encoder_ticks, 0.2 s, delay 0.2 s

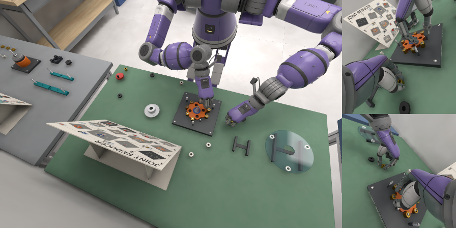R joints 81 13 -67 112 32 -92 49, 446 94 59, -3 -2 -100, 86 50 -4, 21, tips 14 29 124, 24 65 126, 6 64 125, -10 42 60. L joints 125 68 -122 108 89 -28 -7, 490 239 18, 0 0 -100, -71 70 0, 9, tips 15 -33 125, 24 -58 126, 6 -57 127, -10 -40 66. Torso joints 419. Base. Camera 876 135 696, -42 -24 -88, -36 93 -8
2970,2192,1281,3322,2411,1004,2610,21,14,29,124,24,65,126,6,64,125,-10,42,60,3468,2817,658,3280,3066,1724,1965,9,15,-33,125,24,-58,126,6,-57,127,-10,-40,66,419,0,0,2048

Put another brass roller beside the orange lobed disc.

2963,2347,1340,3472,2496,997,2577,25,14,27,124,24,67,126,6,67,125,-10,41,65,3469,2818,657,3280,3066,1724,1964,0,17,-52,118,22,-50,122,6,-50,122,-10,-40,62,419,0,0,2048
